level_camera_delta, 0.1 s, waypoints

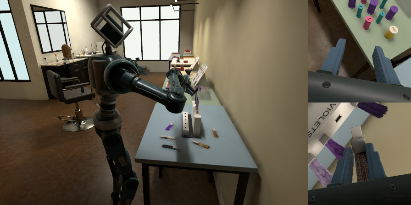R 246 366 1134, 67 66 33, 28 -64 72, 21. L -102 351 1688, 58 62 53, 68 0 -74, 44. Base. Camera 619, -1 36 93, 100 2 0

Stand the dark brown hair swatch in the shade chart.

R480530520475496486489 L499500500501499500500 B500500500
